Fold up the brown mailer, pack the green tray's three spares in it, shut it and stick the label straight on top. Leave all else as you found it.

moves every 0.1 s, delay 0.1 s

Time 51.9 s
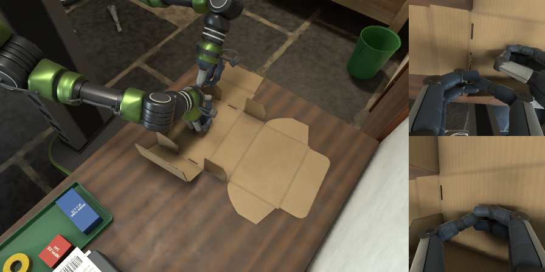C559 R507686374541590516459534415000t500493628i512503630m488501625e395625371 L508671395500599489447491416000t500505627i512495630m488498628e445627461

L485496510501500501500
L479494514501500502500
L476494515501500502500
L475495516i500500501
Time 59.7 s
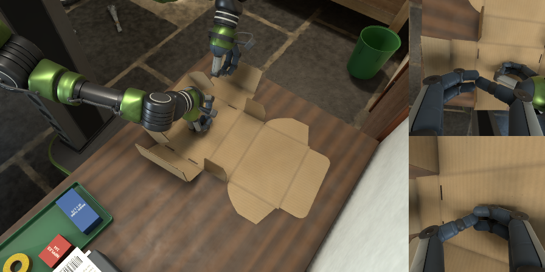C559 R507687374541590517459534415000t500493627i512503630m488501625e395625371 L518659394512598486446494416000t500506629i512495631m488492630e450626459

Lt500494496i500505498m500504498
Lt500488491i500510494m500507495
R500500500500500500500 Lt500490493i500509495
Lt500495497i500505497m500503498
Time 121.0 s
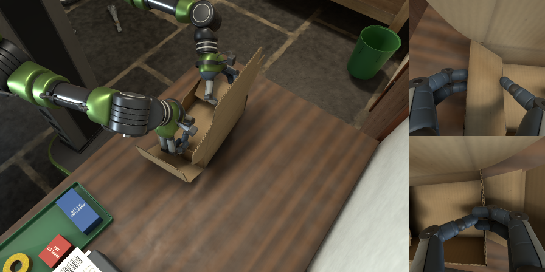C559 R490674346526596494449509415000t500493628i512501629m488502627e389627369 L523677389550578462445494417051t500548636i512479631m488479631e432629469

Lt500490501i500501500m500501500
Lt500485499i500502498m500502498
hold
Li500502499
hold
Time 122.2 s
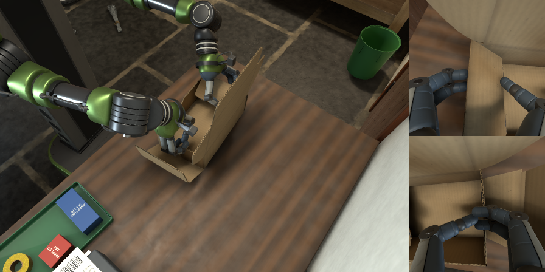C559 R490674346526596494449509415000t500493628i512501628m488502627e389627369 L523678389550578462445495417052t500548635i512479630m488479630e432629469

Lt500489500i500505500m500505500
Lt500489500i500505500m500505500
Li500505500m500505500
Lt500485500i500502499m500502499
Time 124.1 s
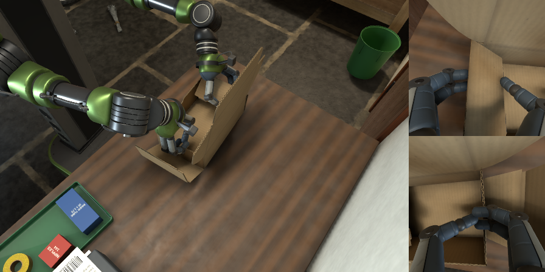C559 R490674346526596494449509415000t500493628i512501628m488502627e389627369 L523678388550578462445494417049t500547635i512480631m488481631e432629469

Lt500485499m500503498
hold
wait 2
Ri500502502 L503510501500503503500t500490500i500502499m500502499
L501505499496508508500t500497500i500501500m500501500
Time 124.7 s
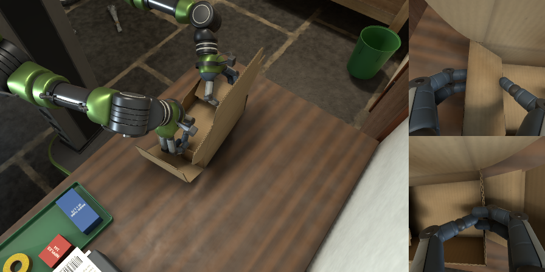C559 R490674346526596494449509415000t500493628i512501628m488502627e389627369 L523678388550578462445495417049t500546634i512480631m488480631e432629469

L499500498492512512500t500501501i500499500m500499500
L496494496490514514500t500503503i500498500m500498500
L494488495488515514500
L493484493488514513500
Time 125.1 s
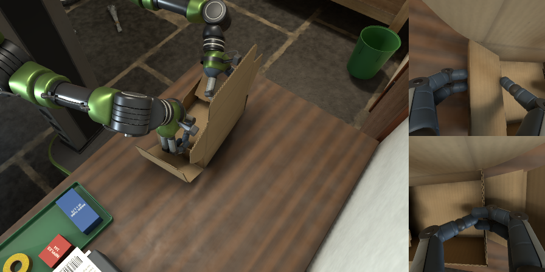C559 R491674346526597494449508415000t500493628i512501627m488502627e389627369 L522678388535580451438480424053t500548636i512477631m488478631e436629467

L494490493494508507500t500499499i500501500
L496499493502500501500t500496496
L497507494509494496500t500494494i500504500m500504499
L498511494512491492500t500493494m500505499
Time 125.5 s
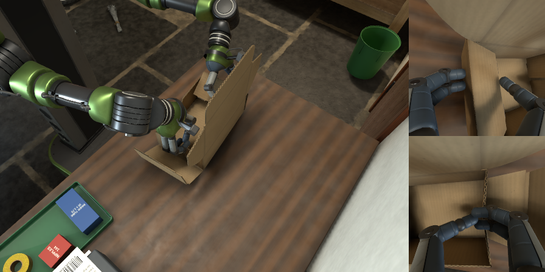C559 R491674346526596494449508415000t500493628i512501627m488502627e389627369 L521675386526579445434472430054t500546635i512475631m488475632e441628466

Ri500503503 L499512495513490491500t500495496i500505499
L499512495513489489500i500506498m500506498
L500512496513489489500t500500498i500506498m500506498
L500514497513489489500i500507499m500506498
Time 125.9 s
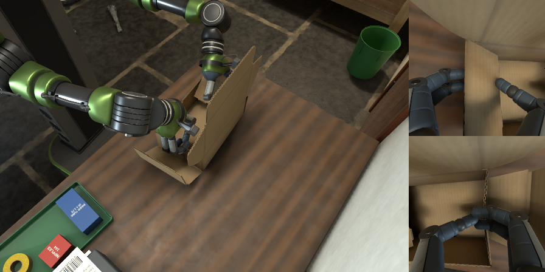C559 R491674346526596494449508415000t500493628i512501627m488502627e389627369 L521678385539582459441488421046t500538630i512475632m488475632e437628466

L501515497510492491500i500508498m500507497
Lt500503500m500509496
Lt500504501i500511496m500511496
Lt500506501i500513494m500513495
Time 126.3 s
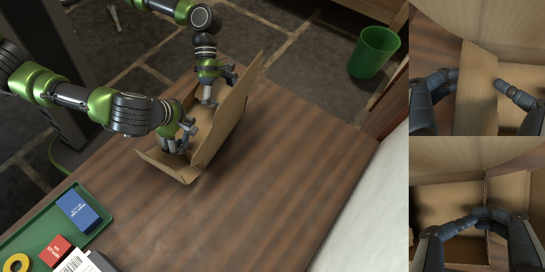C559 R491674346526596494449509415000t500493628i512501628m488502628e389626369 L521677385547581467446497416046t500536628i512472634m488472633e434629467

Lt500506502i500514494
Lt500507502i500515493m500515494
Lt500508502i500515492m500515493
R497508500 Lt500508502i500516492m500516493
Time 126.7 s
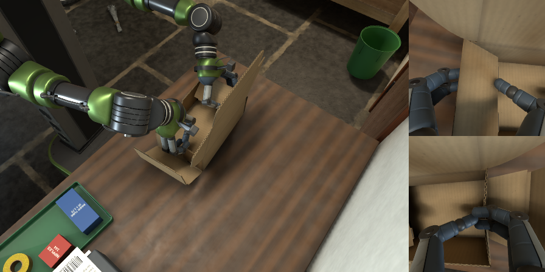C559 R491674346526596494449509414000t500493628i512501628m488502628e389627369 L521677385547581466445497416046t500537629i512473633m488473633e434629467

R497507498501501501500 L502514499505498499500t500508502i500516492m500516492
R496506497 L502510500502501502500i500517491m500516492
R496505496 L502501500497506505500t500507501m500515493
R497505496 L501496500493509509500t500506500m500514493
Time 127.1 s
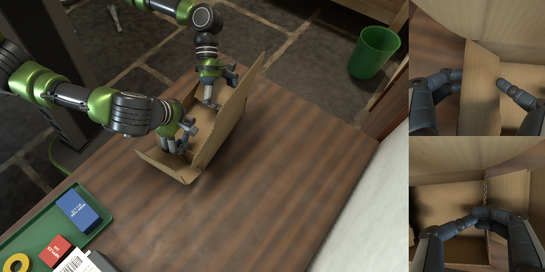C559 R491674345526596494448508415000t500493628i512501628m488502628e389627369 L522678385546582465445496417046t500540631i512477631m488478630e435629467

L500491500490511510500i500513493
L499488501487512510500t500503498
L498487502486512510500t500501497i500509496m500509496
L497489503484513510500t500501496i500507497m500507497
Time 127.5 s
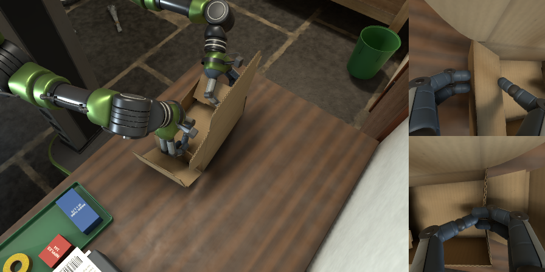C559 R490674344525597494448508415000t500493628i512501627m488503628e389627369 L522676385532582452437480425042t500543633i512483627m488484627e438628466

R498505501 L498490503484513510500t500500496i500504499m500504498
L499491504484513510500t500501496i500502500m500503499
L499491504484512509500i500501501m500501500
L500493504488509507500i500499501m500499501
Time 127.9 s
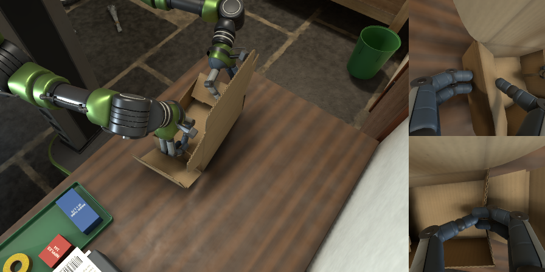C559 R490674344525597494448508415000t500493628i512501628m488503628e389627369 L521673386515575435431461439035t500538630i512485627m488486627e444628465

Lt500505499i500498502m500497502
Li500497502m500496503
Li500497502m500495503
Lt500506500i500497501m500495502
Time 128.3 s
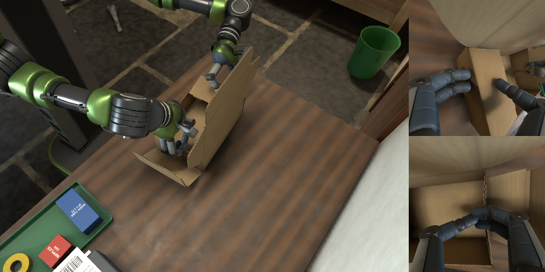C559 R490674345525597494448508415000t500493628i512501628m488503628e389627369 L521672387508569428430453447037t500537629i512482630m488483630e448627464

L499500499i500497501
Lt500507500
Li500498500
Lt500507500i500499500
L498500499
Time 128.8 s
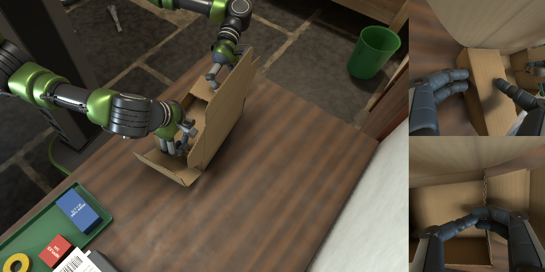C559 R490674345525597494448508415000t500493628i512501628m488503628e389627369 L521672387508569428430453447042t500538630i512479631m488479631e449627464

hold
Lt500507499
hold
Lt500507499
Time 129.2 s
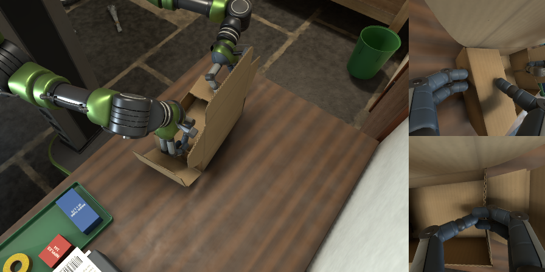C559 R490674345525597494448508415000t500493628i512501628m488503628e389627369 L520672387508569428430453447044t500539630i512477631m488479631e448627464

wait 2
R498507500
R498508500 Lt500508498
R498509500 L498501498502498499500
Ri500503503 L496501496503496498500
L495501495505494497500
L495501494507493495500
Rt500501499 L496502494510492494500t500509499
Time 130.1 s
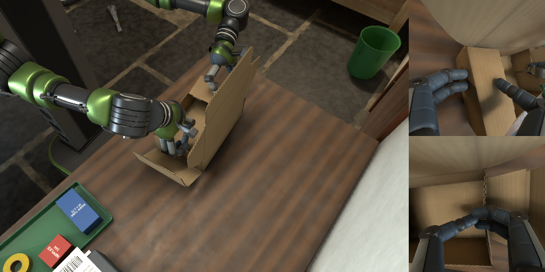C559 R490674345526596494448508415000t500493628i512501627m488502628e389627369 L520672386511571431431455443043t500538630i512477631m488478631e446627465

L497502495511491493500t500510499
L498502496509493494500t500507499
Lt500507499
Rt500501500
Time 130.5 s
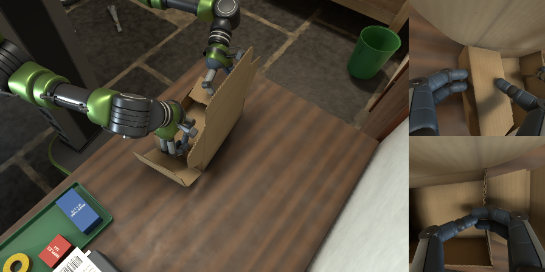C559 R490674345526596494448508415000t500493627i512501627m488502628e389627369 L519673385521577440433466433044t500539630i512477631m488477631e441628466

Lt500508499
Lm500502499
Rt500500499
L499501499501499500500
R497507500i500504504 L499505498505496498500t500508498m500503499
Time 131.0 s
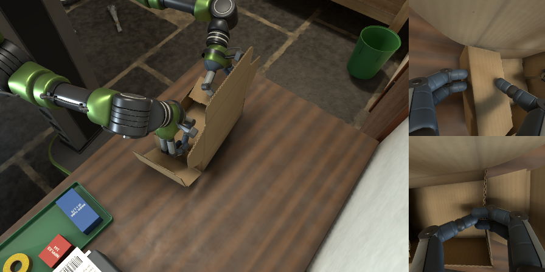C559 R490674345526596494448508415000t500493627i512500627m488502628e389627369 L519673385524578442434469432044t500539630i512477631m488477631e440628466

R497506500t500501500 L499509497509493495500t500509498i500502500
L499512496512491493500
L499513496513490492500m500503500
L499513496512490492500
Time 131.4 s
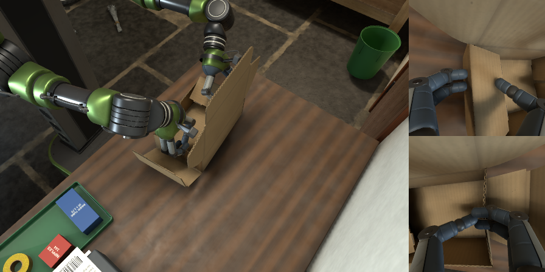C559 R490674345525596494448508415000t500492627i512501627m488502628e389627369 L520675385531581451438478425043t500538630i512478631m488478630e438628466

L499513497511491493500t500510498
L499510497508494495500m500503500
Lt500511498
Lt500512499
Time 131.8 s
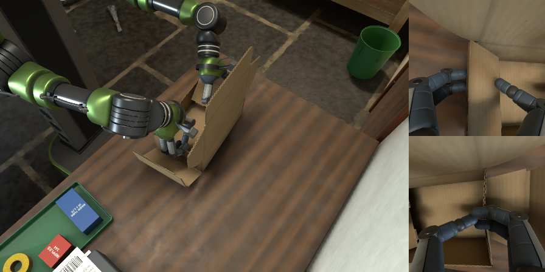C559 R490674345526596494448508415000t500492628i512501627m488502628e389627369 L520678384541583463444491418043t500538629i512478631m488478630e436629467

hold
hold
L499506499501499498500t500512498m500504500
L499509499502497495500t500510498i500503500m500505500
L500512499502497494500i500504500m500506500
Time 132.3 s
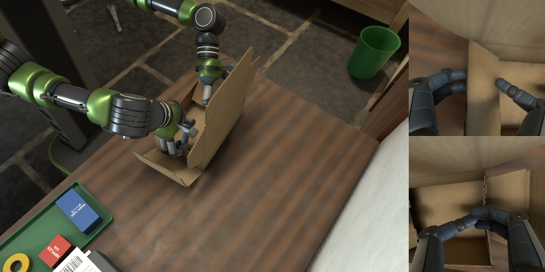C559 R490674345526596494448508415000t500492628i512501627m488502628e389627369 L520679384542583464444493417044t500539630i512478631m488478630e435629467

L500511499502497494500t500499500i500502500m500503500
L500509500t500493499i500502499m500502499
L500506500t500489498i500504498m500504498
L500504501501499499500t500485496i500507497m500507497
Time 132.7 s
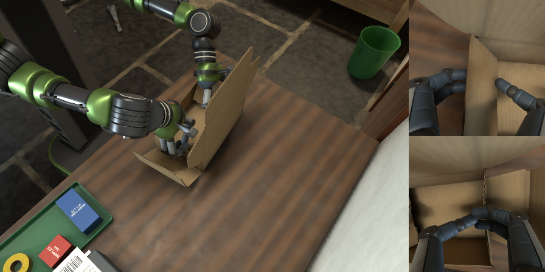C559 R490674344526596494448508415000t500492628i512501627m488502628e389627369 L521681384548581467446498416041t500537630i512479631m488479631e434629468

L500503501t500483494i500511495m500511495
L500503502t500484492i500514493m500515493
Lt500490495i500512494m500512494
Lt500491497i500512496m500513496
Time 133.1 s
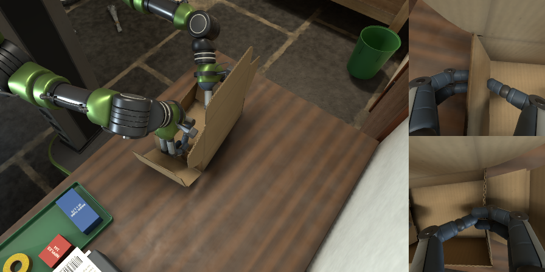C559 R490674344525597494448508415000t500492628i512501627m488502628e389627369 L521682385549581468447499415023t500523626i512483628m488483628e434629468

Lt500494499i500509498m500508499
Lt500488495i500513495m500513495
Lt500487493i500514494m500514494
Lt500485492i500516493m500516493
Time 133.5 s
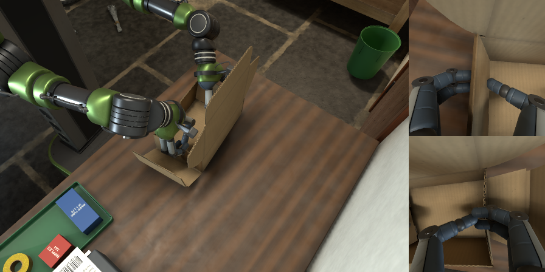C559 R490674344526596494448508415000t500492628i512501627m488502628e389627369 L522682386549581468447499415021t500523627i512485629m488485629e433629468

hold
hold
Lt500485492m500513494
hold
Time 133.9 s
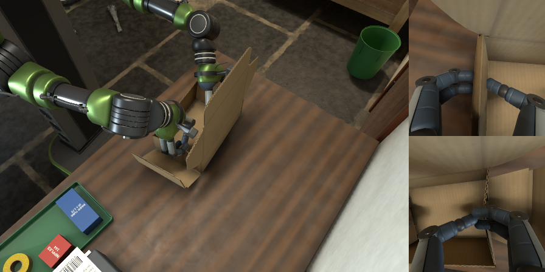C559 R490674344525597494448508415000t500492628i512501627m488502628e389627369 L522682386550581469447499415015t500521627i512489628m488489628e433629468

hold
hold
R497506498 L499503499499500500500
R495506495 L499505499
R494506493 L499507500498500499500
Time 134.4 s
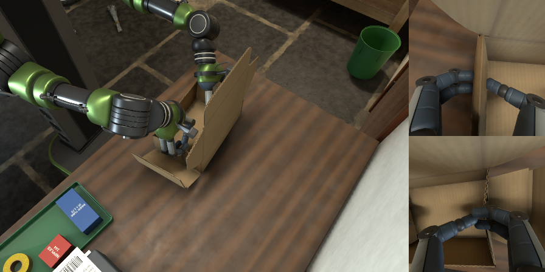C559 R490674344525597494448508415000t500492628i512501627m488502628e389627369 L522682386550581469447499415015t500521627i512489628m488489628e433629468

R494505492 L498509500
R495502494i500503503 L498511500
R496500496 L498511499499500500500
L498512499499500499500
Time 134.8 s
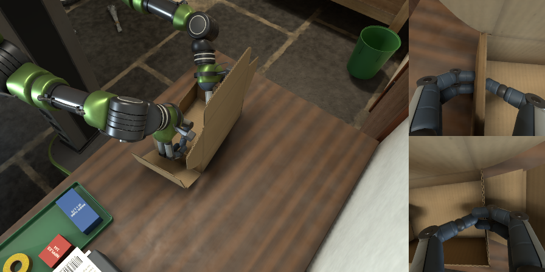C559 R489674342525597494448508415000t500493628i512501628m488503628e389627369 L522683386551580468448499415011t500518626i512491627m488490627e433629468

L497513500t500489495i500511496
R499501500t500501500 Lt500489493i500509496m500510496
hold
L497512499i500509497
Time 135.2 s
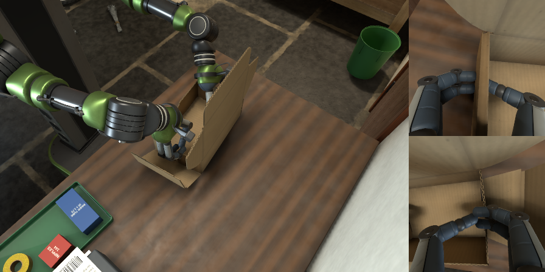C559 R489673342525597494448509415000t500493628i512502629m488504629e389627368 L522684386552579468448499415007t500516625i512492626m488491626e433629468

Rt500501500
Lt500489494i500511496m500512496
Rt500502499i500501501 Lt500489494
Lt500489494i500511496
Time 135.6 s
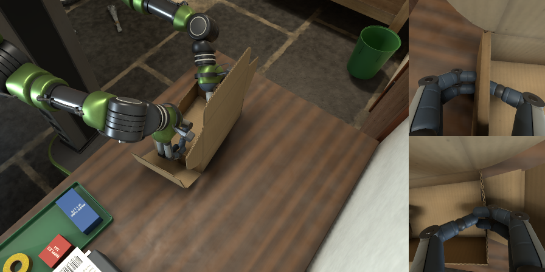C559 R489673342525597494448509415000t500493628i512503629m488504630e389627368 L522684386551580468448499414004t500514624i512492627m488492627e433629468

Ri500500501 Lt500492496i500508497m500509497
Lt500497498i500503499m500503499
Lt500501500i500499500m500499500
Lt500502500i500498500m500498500
Lt500503500i500498500m500498500
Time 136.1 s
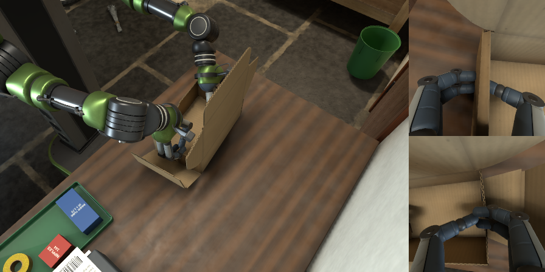C559 R489673342525597494448509415000t500494628i512502629m488504630e389627368 L522684386550580468448498415007t500515625i512491627m488491627e433629468

hold
Lt500502503i500498502m500499502
Lt500494500i500504500m500504500
Lt500486494i500510496m500510496
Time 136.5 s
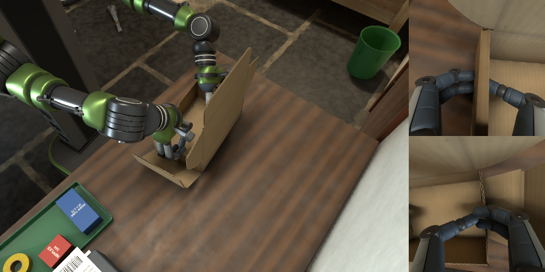C559 R489673342525597494448509415000t500494628i512502629m488504630e389627368 L522685386549581467447498415012t500518626i512489628m488489628e434629468

Lt500485490i500512494m500512494
Lt500487492i500513494m500513494
hold
hold
hold
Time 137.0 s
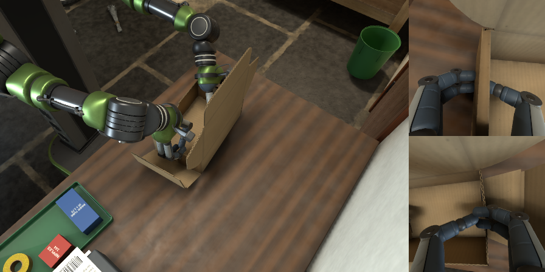C559 R489673342525597494448509415000t500494628i512502629m488504630e389627368 L522685386550581468448499415004t500512625i512491628m488491629e434629468

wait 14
Rt500502499
hold
hold
Rt500502500
L498510499499500497500t500490494i500510495m500510495
L498512499500499496500t500492496i500508496m500508496
L498513500t500494497i500506497m500507497
L499515500501498496500t500495498i500505498m500506498
L499517500501498495500t500496498m500505498
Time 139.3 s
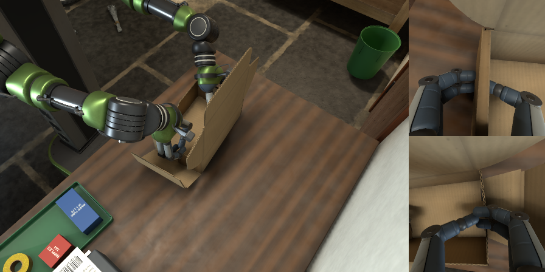C559 R489673342525597494448509415000t500495629i512503629m488504630e389627368 L522685386550581469448500414004t500513626i512491628m488491629e434629468

L499518500502497495500t500496499i500504499m500504499
L498520500502497494500t500497499
L498521500502496494500i500503499m500503499
hold
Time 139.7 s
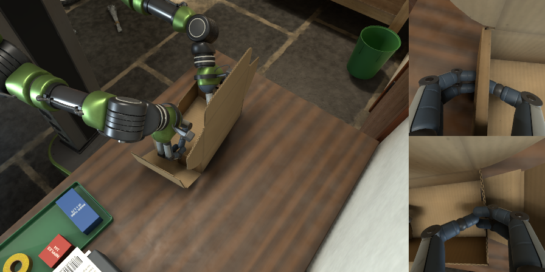C559 R489673342525597494448509415000t500495629i512503630m488505630e389627368 L522685386551581471449502414005t500514626i512492628m488492629e434629468

L498521499
L498521499501497494500
hold
Lt500497499
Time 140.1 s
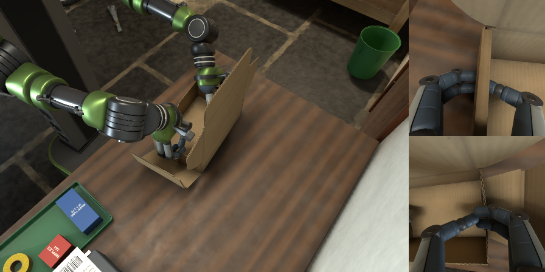C559 R489673342525597494448509415000t500495629i512503630m488505630e389627368 L522685386551581472450502414005t500514626i512492628m488492629e434629468

Li500502500
hold
hold
R500492500498500497500 L499519499
R500481499496499493500 L499518499
